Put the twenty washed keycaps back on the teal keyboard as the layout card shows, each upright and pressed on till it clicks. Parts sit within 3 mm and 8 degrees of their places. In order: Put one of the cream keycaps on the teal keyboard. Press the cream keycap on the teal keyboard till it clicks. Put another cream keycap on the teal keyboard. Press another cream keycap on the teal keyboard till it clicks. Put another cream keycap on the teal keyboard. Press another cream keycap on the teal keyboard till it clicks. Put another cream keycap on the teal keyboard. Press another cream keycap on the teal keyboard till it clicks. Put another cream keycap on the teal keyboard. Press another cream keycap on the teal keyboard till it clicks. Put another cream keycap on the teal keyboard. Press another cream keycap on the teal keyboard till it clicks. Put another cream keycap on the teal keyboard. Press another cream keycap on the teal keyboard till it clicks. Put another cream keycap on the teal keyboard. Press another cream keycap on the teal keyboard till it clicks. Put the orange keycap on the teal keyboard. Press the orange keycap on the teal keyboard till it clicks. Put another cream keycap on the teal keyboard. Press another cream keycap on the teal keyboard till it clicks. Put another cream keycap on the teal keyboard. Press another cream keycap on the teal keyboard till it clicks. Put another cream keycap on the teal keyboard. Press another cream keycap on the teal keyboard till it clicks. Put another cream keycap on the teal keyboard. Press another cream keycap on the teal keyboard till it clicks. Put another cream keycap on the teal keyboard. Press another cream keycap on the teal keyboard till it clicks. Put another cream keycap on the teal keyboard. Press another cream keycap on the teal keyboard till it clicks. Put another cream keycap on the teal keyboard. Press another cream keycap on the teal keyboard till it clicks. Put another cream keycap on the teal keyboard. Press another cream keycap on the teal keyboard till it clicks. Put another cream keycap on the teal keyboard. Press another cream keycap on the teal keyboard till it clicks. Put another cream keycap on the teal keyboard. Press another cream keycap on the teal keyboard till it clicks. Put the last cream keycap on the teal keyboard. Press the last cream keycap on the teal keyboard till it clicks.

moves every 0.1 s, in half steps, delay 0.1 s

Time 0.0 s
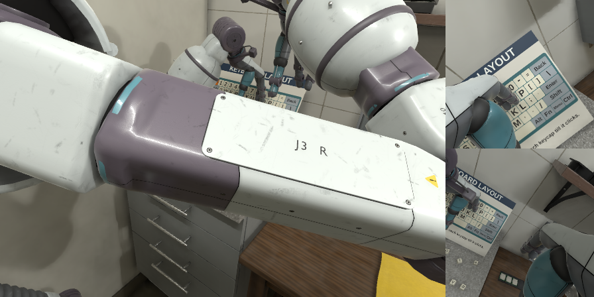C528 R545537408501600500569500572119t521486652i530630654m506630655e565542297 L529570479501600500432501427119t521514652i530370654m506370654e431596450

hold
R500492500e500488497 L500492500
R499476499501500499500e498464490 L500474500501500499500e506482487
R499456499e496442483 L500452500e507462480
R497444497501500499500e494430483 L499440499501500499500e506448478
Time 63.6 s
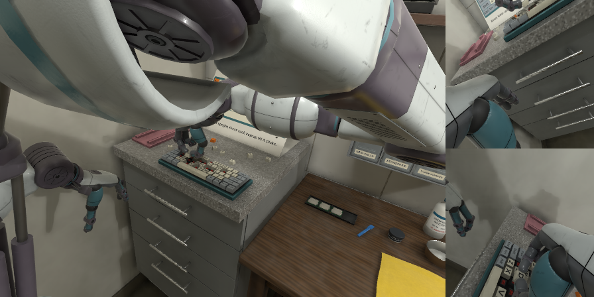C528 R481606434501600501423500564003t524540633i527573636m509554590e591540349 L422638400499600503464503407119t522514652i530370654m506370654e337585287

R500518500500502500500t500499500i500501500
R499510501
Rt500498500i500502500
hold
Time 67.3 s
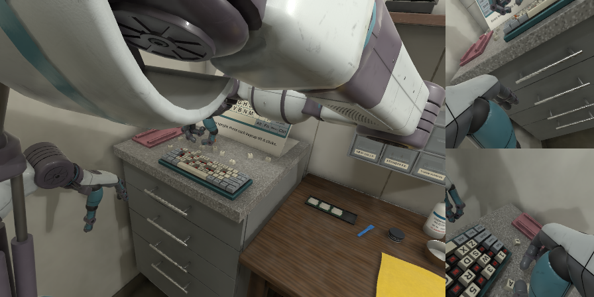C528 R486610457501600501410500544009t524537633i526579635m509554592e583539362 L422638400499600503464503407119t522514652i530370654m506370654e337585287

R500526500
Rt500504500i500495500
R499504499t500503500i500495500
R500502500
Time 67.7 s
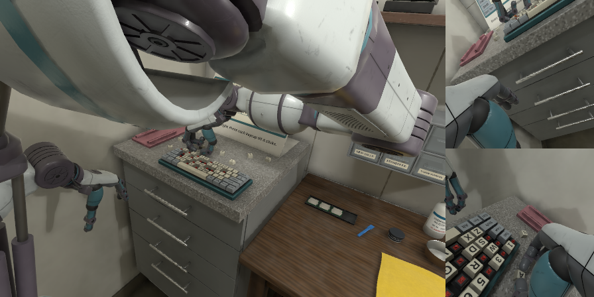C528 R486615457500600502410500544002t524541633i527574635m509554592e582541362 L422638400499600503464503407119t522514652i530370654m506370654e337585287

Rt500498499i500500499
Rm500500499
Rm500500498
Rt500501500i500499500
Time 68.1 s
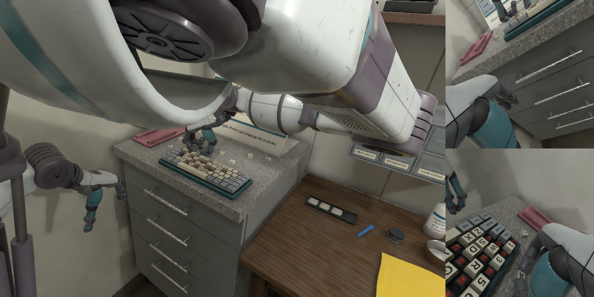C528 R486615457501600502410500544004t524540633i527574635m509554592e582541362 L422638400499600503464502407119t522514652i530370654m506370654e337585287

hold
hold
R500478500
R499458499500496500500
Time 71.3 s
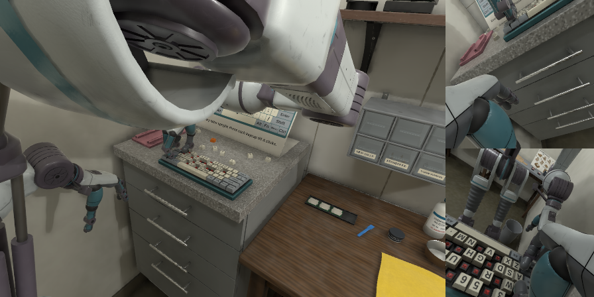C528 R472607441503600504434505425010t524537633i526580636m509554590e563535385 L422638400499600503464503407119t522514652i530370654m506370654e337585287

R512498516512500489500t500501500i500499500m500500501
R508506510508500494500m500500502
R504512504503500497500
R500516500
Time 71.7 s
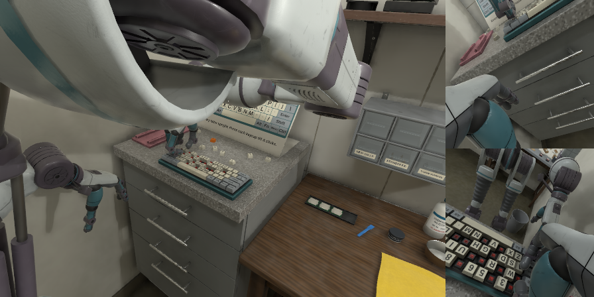C528 R474607444509599511435515426009t524537633i526579635m509554592e563534386 L422638400499600503464503407119t522514652i530370654m506370654e337585287

R501518501
R501516501i500500501
hold
Ri499502503
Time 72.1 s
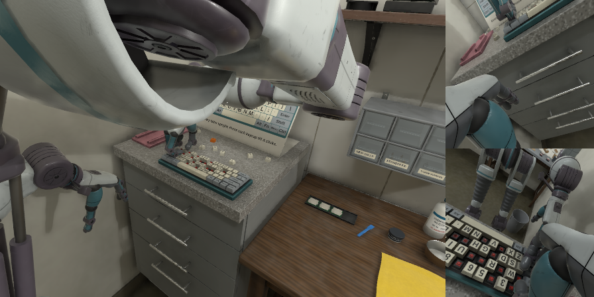C528 R474608443509599511435514426008t524538633i527577633m509554592e563535386 L422638400499600503464503407119t522514652i530370654m506370654e337585287

R506514503
R506510503i499503504
R506496503
R503480506501502499500i499503504e506482503
R488470519499516501500
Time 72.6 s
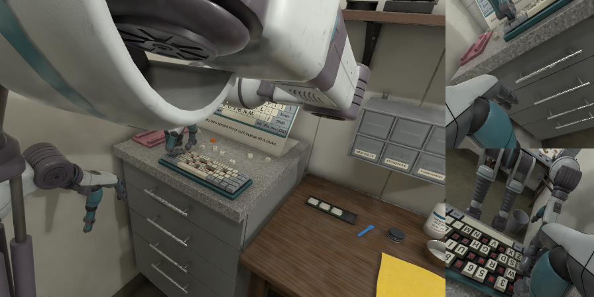C528 R474607444509599511434514426008t524538633i526579636m509554592e563533386 L422638400499600503464502407119t522514652i530370654m506370654e337585287

R473468535497534506500i500500499
R459486552495550509500i500499498
R449496565493562510500
R451504563495562512500i500499499e482520505
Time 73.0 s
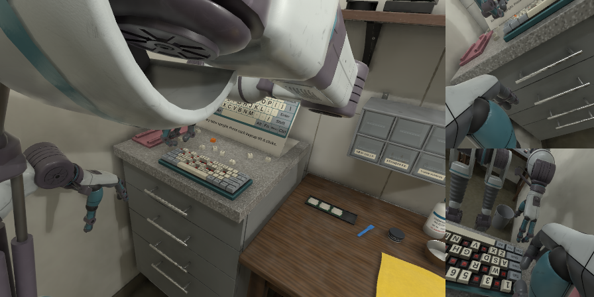C528 R468602452507600505415509448009t524538633i526580636m509554592e559535388 L422638400499600503464503407119t522514652i530370654m506370654e337585287

R460510556498554511500e489516501
R469514540500540508500
R479514524502526507500
R489510512502514504500
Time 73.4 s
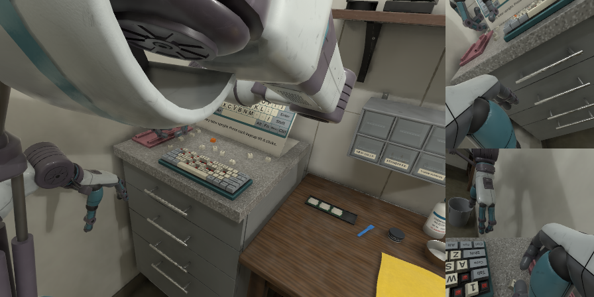C528 R459604463502600500402502481009t524538633i526579635m509554592e557538389 L422638400499600503464503407119t522514652i530370654m506370654e337585287

hold
hold
hold
hold
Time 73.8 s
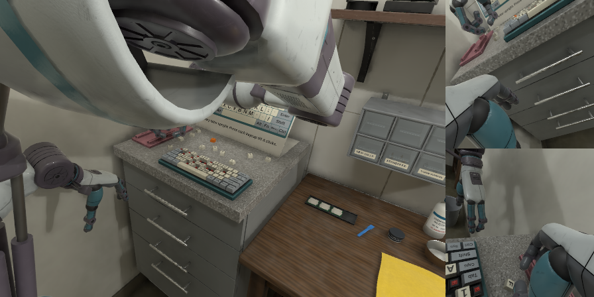C528 R459605464501600501401501485009t524538633i526579635m509554592e557539388 L422638400499600503464503407119t522514652i530370654m506370654e337585287

hold
R499534499
R499564499t500501500i500498500
R499558499t501504500i501495500
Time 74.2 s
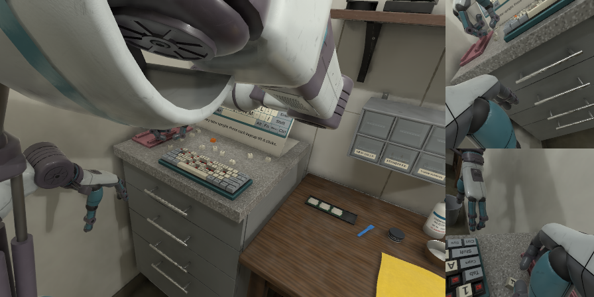C528 R458612464501600501401501485008t524538633i526579635m509554592e555543387 L422638400499600503464502407119t522514652i530370654m506370654e337585287

R500524503
Rt500504500i500495500
R500504497t500503500i500495500
Rt500498500i499500500
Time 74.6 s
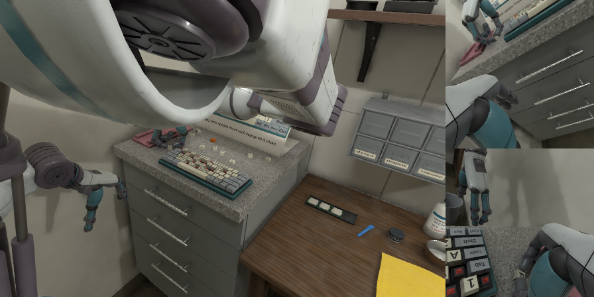C528 R458615464501600501401501485002t524541634i527574636m509554592e554544387 L422638400499600503464503407119t522514652i530370654m506370654e337585287

Ri500500499
Rt500499499m500500499
Rt500501500i500498500m500500498
hold
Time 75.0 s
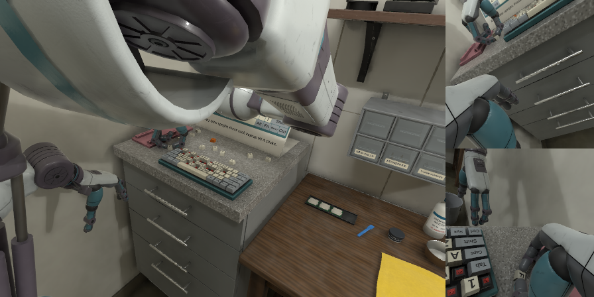C528 R459616464501600501401501485004t524540633i527573635m509554591e554544387 L422638400499600503464503407119t522514652i530370654m506370654e337585287

hold
R500480500
R503458497500502500500e517476502
R516444482500514500500e546468485
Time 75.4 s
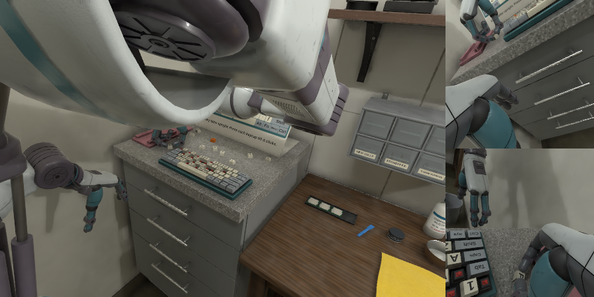C528 R459611464501600501401501485003t524540634i527573636m509554590e556542387 L422638400499600503464503407119t522514652i530370654m506370654e337585287

R532448462500530500500t500501499
R551468438500544500500
R563488422499556501500
R565502416499560501500
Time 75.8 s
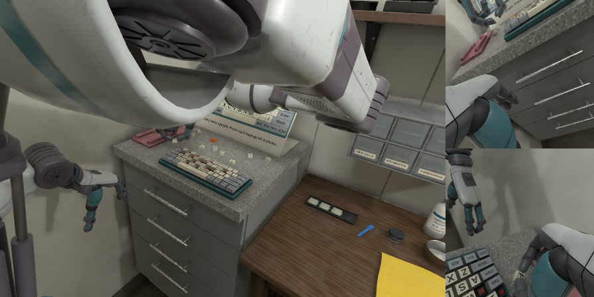C528 R469604452501600501401501517003t524540633i527573636m509554590e575538373 L422638400499600503464503407119t522514652i530370654m506370654e337585287

R564502420500560503500
R556500426500554503500
R548502435499546501500
R536506454500534500500i500499499e534500436
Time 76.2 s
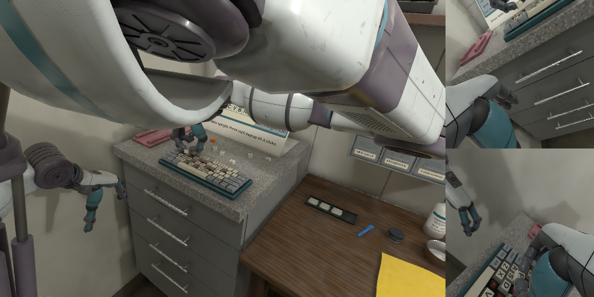C528 R481604435500600501416499555003t524540633i527573636m509554590e591538350 L422638400499600503464503407119t522514652i530370654m506370654e337585287

R524510470500522500500
R511508488t500501500
R503506497499502499500
hold
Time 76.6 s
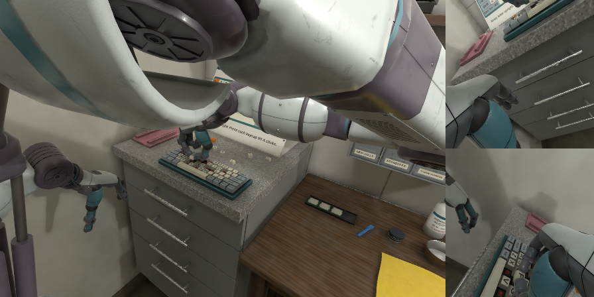C528 R484605431500600501422499563003t524540633i527573635m509554590e594538345 L422638400499600503464503407119t522514652i530370654m506370654e337585287

hold
R501510501
R503518500500502500500t500501500i500499500
R503516500t500499500i500501500
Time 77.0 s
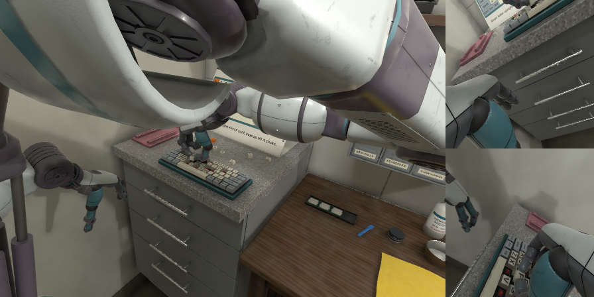C528 R484607432500600501423500564003t524540633i527573635m509554590e593539344 L422638400499600503464503407119t522514652i530370654m506370654e337585287

R500508500
R499504501t500498500i500502500
Rt500498500
R500502500t500497500i499504501
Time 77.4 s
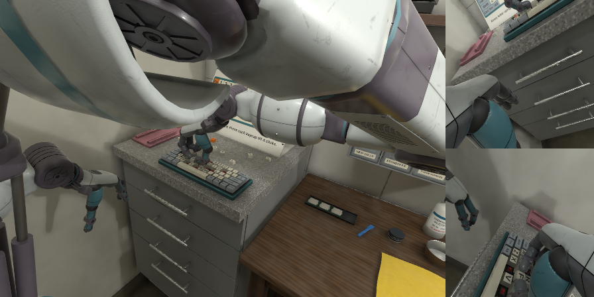C528 R484608432500600501423500564005t524539633i527573635m509554590e593540344 L422638400499600503464503407119t522514652i530370654m506370654e337585287

Rt500496500i499506501
Rt500497500
Ri499505501
R501500499499500499500i499504501
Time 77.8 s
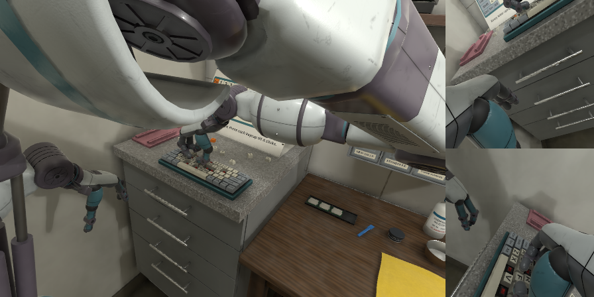C528 R485608432500600501423499564010t524535633i526577635m509554590e593540344 L422638400499600503464503407119t522514652i530370654m506370654e337585287

R508494494494500495500t500501500
R517488491491500489500
R519490488489500485500m500500501
R518498489489500485500t500501500i500499500
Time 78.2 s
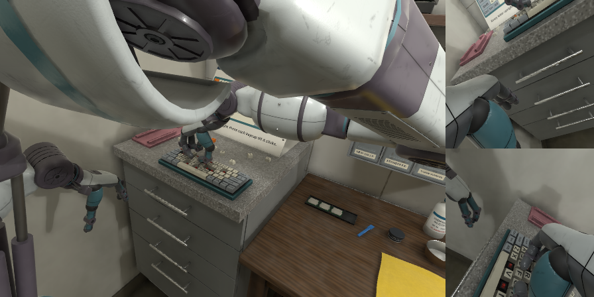C528 R488607429507600496423508564011t524536633i526580636m509554591e593537346 L422638400499600503464503407119t522514652i530370654m506370654e337585287

R511506494492500490500t500501500m500500502
R504512498t500501500
R500514500
R501518499
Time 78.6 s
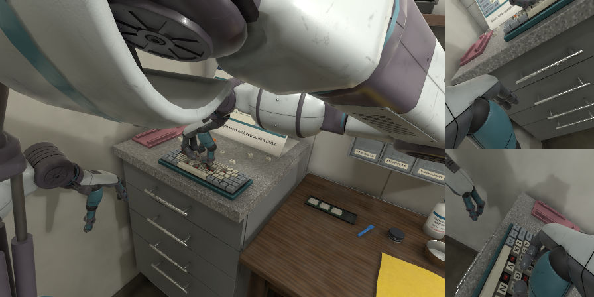C528 R489608429511599493424513563009t524537633i526578634m509554592e593537348 L422638400499600503464503407119t522514652i530370654m506370654e337585287

R503516497
hold
hold
R503496497i499501503
R503480503
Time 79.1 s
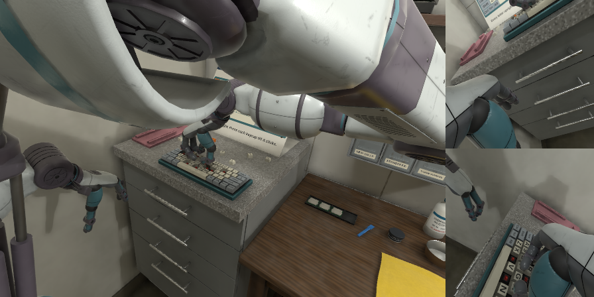C528 R489608429510599493424513563009t524537633i526579634m509554592e593537347 L422638400499600503464502407119t522514652i530370654m506370654e337585287

R502470531501498501500
R499468567504498504500i500500499e490482534
R499482602506500508500e477490549
R499496626508500510500
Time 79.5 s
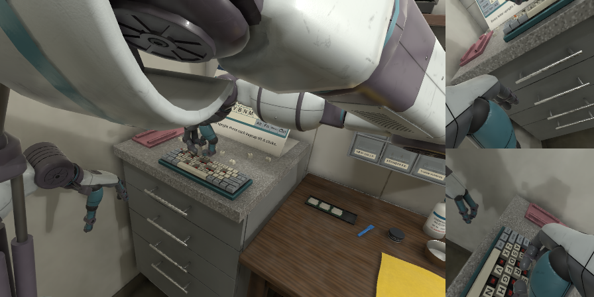C528 R489602438509599495423510563009t524537633i526579636m509554592e591534354 L422638400499600503464503407119t522514652i530370654m506370654e337585287

R499506623508498510500
R500512608508498510500
R501516576507500507500
R500514548
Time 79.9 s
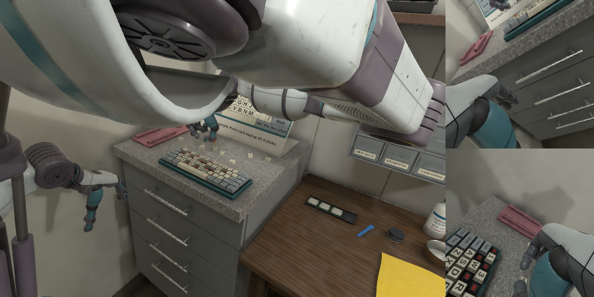C528 R489603464502600499422502562009t524537633i526579635m509554592e582537365 L422638400499600503464502407119t522514652i530370654m506370654e337585287

R500508524504500501500
hold
hold
hold
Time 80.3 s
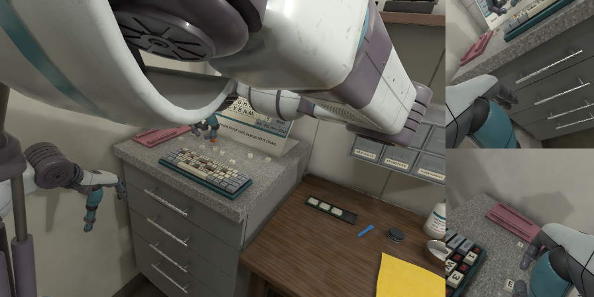C528 R489605468501600501422500562009t524537633i526579635m509554592e581538366 L422638400499600503464503407119t522514652i530370654m506370654e337585287

R500536500e497510497
R499566499501502501500t500501500i500498500e490524496
R499558499t500505500i501495500
R500524500
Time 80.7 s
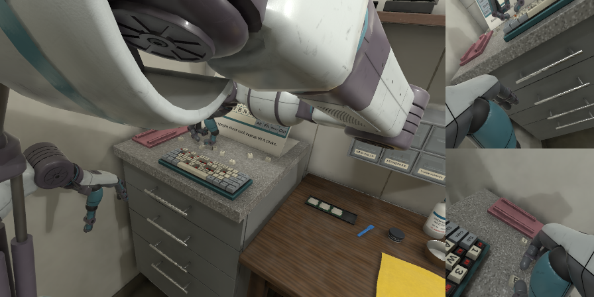C528 R489614468500600501422500563008t524538633i526579635m509554592e579542365 L422638400499600503464502407119t522514652i530370654m506370654e337585287

R500508500i501495500
Rt500503500i500495500
Rt500498500i500499500
Ri500500499m500500499
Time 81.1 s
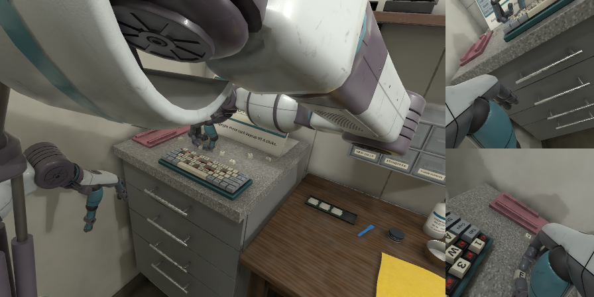C528 R489615468500600502422499563002t524541634i527574636m509554592e579542365 L422638400499600503464503407119t522514652i530370654m506370654e337585287

hold
Rt500501500i500499500m500500498
Ri500498500
hold
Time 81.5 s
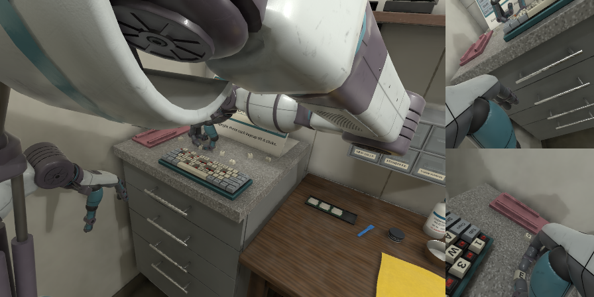C528 R489615468500600502422499563003t524540633i527574635m509554591e579542365 L422638400499600503464503407119t522514652i530370654m506370654e337585287

R500496500
R500478500
R500458497500502500500t500501499
R498448485499520499500
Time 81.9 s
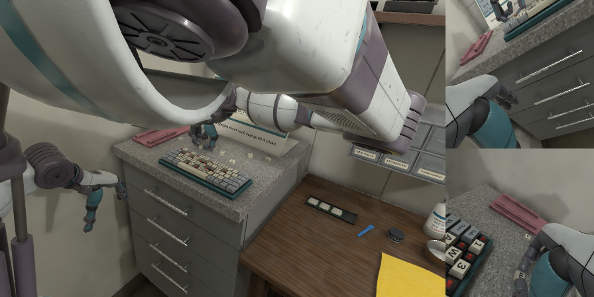C528 R489612468500600502422499563003t524540634i527573635m509554590e580540365 L422638400499600503464503407119t522514652i530370654m506370654e337585287

R496452472499542499500
R492468461500556500500e509542454
R491488454500564500500e495570449
R492502449500572500500
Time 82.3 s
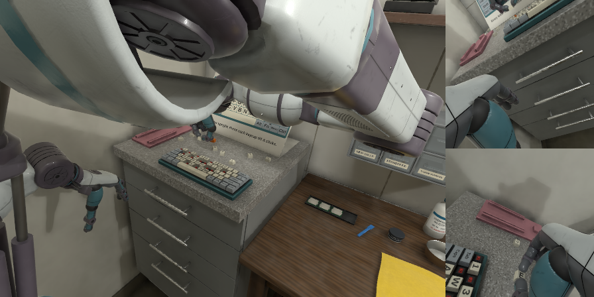C528 R487604461500600501447500585003t524540633i527573635m509554590e582547357 L422638400499600503464502407119t522514652i530370654m506370654e337585287

R490498448501580499500
R489502444500586497500
R487502440500590497500e445572496
R486500441500588497500e440558513
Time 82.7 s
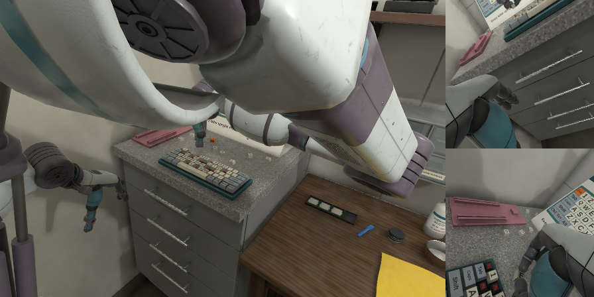C528 R485603448499600501515499599003t524540633i527573635m509554590e575562351 L422638400499600503464502407119t522514652i530370654m506370654e337585287

R489502447500578497500e439546523
R491504457498564496500e440542521
R491510468497546494500e448536515
R493512481497528494500
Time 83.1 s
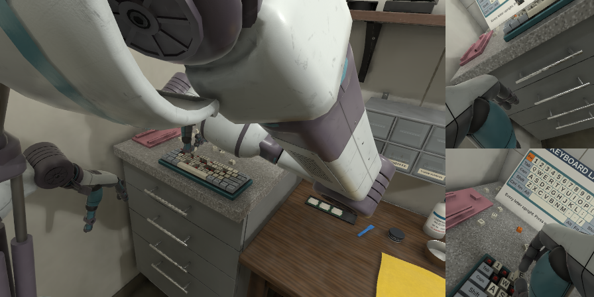C528 R483604439499600502560499580003t524540633i527573635m509554590e564571353 L422638400499600503464503407119t522514652i530370654m506370654e337585287

R497510492498512496500
R498506496
hold
hold
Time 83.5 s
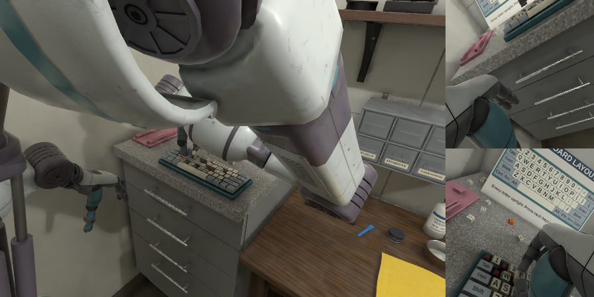C528 R483605437500600502564498577003t524540633i527573635m509554590e562573354 L422638400499600503464503407119t522514652i530370654m506370654e337585287

R499510499
R500518497499502499500t500501500i500499500
R500516497t500499500i500501500
R500508500
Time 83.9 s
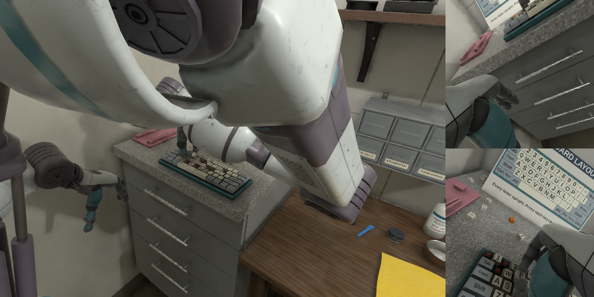C528 R483607437501600501564498576003t524540633i527573636m509554590e561574353 L422638400499600503464502407119t522514652i530370654m506370654e337585287

R500504500t500498500i500502500
R500504500t500498500i500502500
Rt500496500i499505500
Rt500498500
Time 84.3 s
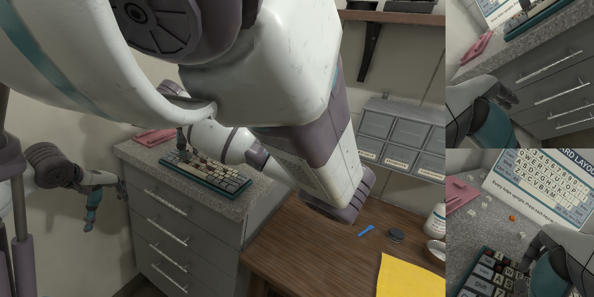C528 R483608437501600501564498576005t524538633i527574635m509554590e561574353 L422638400499600503464503407119t522514652i530370654m506370654e337585287

Rt500498500i499505501
Ri499504501
R500500500499500501500
R495494493492500506500i499503502
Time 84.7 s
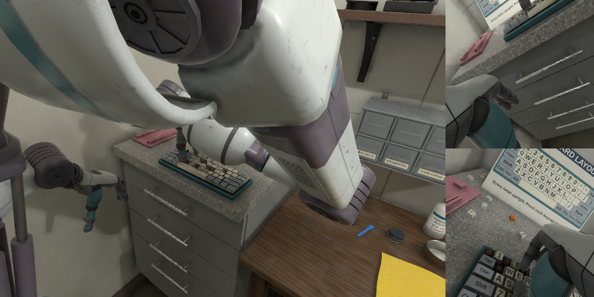C528 R483608437501600501564499576010t524536633i526578635m509554590e561574353 L422638400499600503464503407119t522514652i530370654m506370654e337585287

R491486486488500511500t500501500
R486488482486500512500m500500501
R486496482486500512500i500499499
R491508489m500500502e499502499
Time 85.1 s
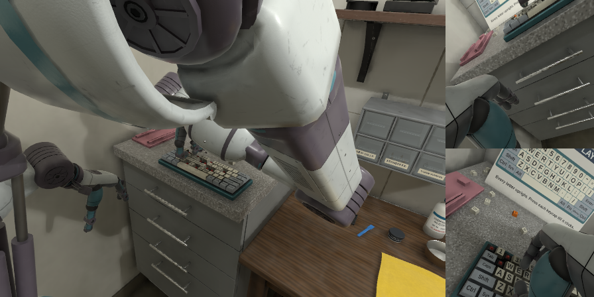C528 R480606433492599492564511576010t524537633i526580636m509554591e560575352 L422638400499600503464503407119t522514652i530370654m506370654e337585287

R497512497496500502500
R500514500i500499500
R500518500
R500516497
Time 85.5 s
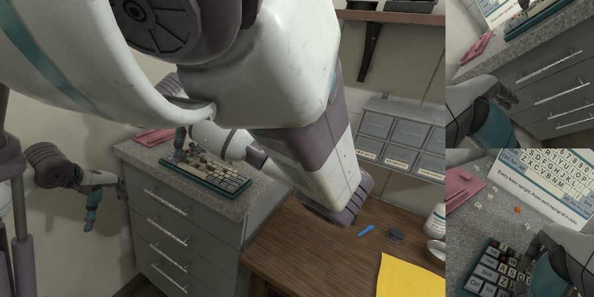C528 R480608433492599491564512576008t524537633i526578634m509554592e560575352 L422638400499600503464503407119t522514652i530370654m506370654e337585287

hold
Ri499501503
Ri499502503
R498510496499498499500
R497496494504498496500i499502503
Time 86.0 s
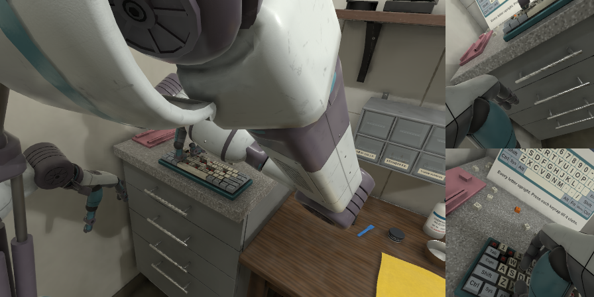C528 R480608433492599491564512576008t524537633i526578634m509554592e560575352 L422638400499600503464502407119t522514652i530370654m506370654e337585287

R499480501507500493500i499502503
R510468528507496493500i500501502
R523468561504492496500i500499499e512466532
R537484596501490499500e516460536
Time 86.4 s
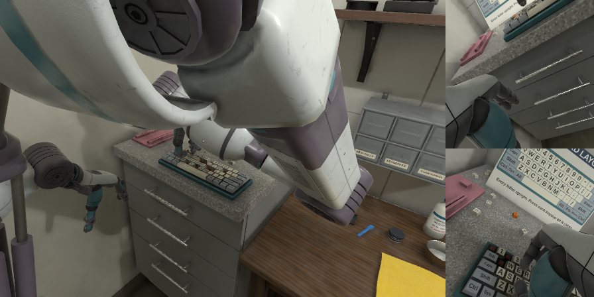C528 R481603437497600496562505578009t524537633i526580637m509554592e561572356 L422638400499600503464503407119t522514652i530370654m506370654e337585287

R546498620503488497500e513460536
R549502628504486498500e509462535
R549500628507484498500e506464535
R545506614507486498500e502470531
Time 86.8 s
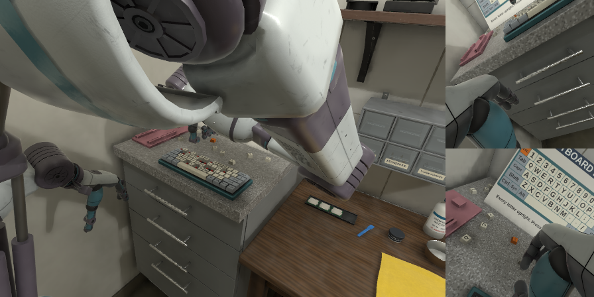C528 R491602463499600497555503584009t524537633i526579636m509554592e562563365 L422638400499600503464503407119t522514652i530370654m506370654e337585287

R540510599506490500500e497478524
R528512574506492500500e495486517
R518516546506494500500
R510512522
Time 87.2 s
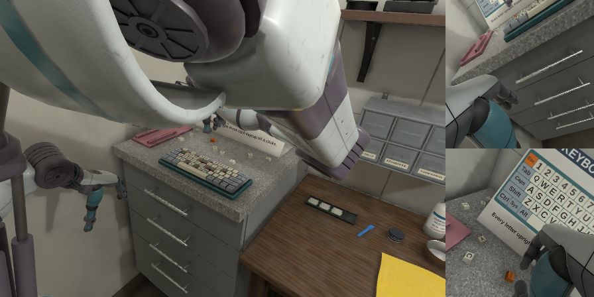C528 R498604482501600499548501588009t524537633i526579636m509554592e561559370 L422638400499600503464503407119t522514652i530370654m506370654e337585287

R505502507
hold
hold
hold
